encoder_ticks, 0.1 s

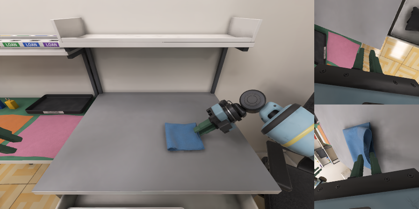R joints 96 42 -55 83 106 -75 30, 598 -166 153, 1 73 -69, 1 -69 -73, 18. L joints 134 79 -71 132 96 -93 -33, 428 334 297, 34 -8 -94, -94 -7 -33, 15. Torso joints 267. Base. Head 0 36. Camera 243 0 542, 81 0 -59, 0 -100 0
3143,2527,1427,2997,3253,1191,2393,18,3568,2949,1240,3549,3143,985,1669,15,267,0,0,2048,2047,2457

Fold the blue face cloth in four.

3139,2541,1435,2989,3263,1178,2375,18,3568,2949,1240,3549,3143,985,1669,15,267,0,0,2048,2046,2459
